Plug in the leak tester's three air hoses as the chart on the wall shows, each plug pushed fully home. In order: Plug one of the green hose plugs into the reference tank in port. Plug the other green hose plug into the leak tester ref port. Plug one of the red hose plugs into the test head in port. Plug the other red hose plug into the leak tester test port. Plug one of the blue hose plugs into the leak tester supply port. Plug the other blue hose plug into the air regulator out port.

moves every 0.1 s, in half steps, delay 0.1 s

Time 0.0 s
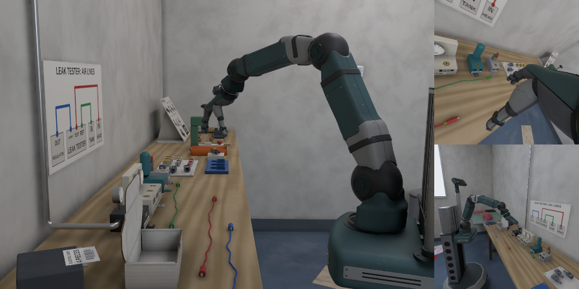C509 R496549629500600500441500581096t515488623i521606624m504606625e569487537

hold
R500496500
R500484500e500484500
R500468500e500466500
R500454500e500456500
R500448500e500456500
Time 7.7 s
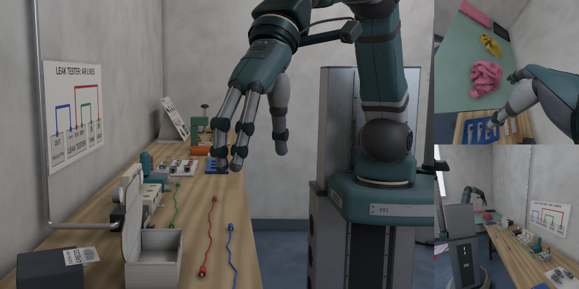C509 R511524382500600500442500418096t515488623i521606624m504606625e575462480

B439500497
B436500497
B433501496
B431501496
B429500498
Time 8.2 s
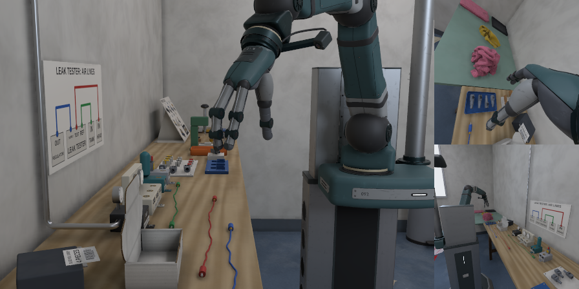C509 R509524422500600500441500420096t515488623i521606624m504606625e575462523

B428500499
B428500497
B428500496
B427501496
B427501495
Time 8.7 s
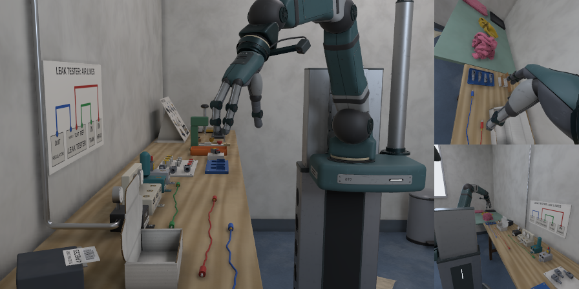C509 R510524458500600500440500420096t515488623i521606624m504606625e576462555

B429500498
B431500499
B433500497
B435500496
B438500496
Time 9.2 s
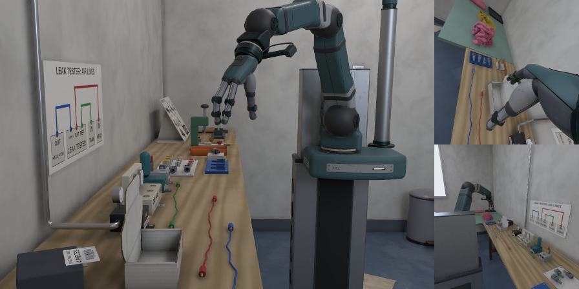C509 R510524498500600500439500421096t515488623i521606624m504606625e578462594

B441501496
B444500497
B448500499
B453500498
B458500497
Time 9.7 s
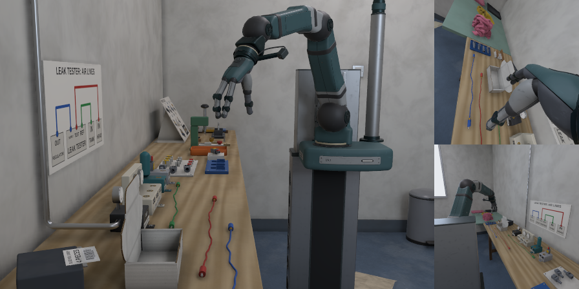C509 R511524532500600500438500421096t515488623i521606624m504606625e580462626

B463500498
B468500498
B473500499
B478500499
B484500499
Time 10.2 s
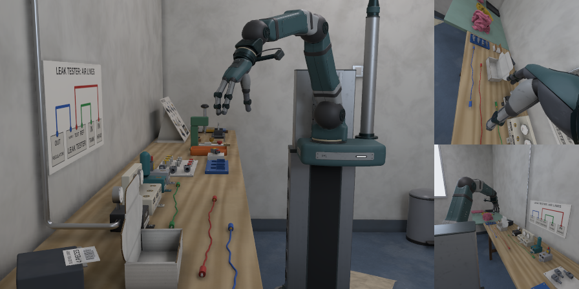C509 R511524552500600500437500422096t515488623i521606624m504606625e581462646

B490500500
B495500501
hold
hold
B500500500
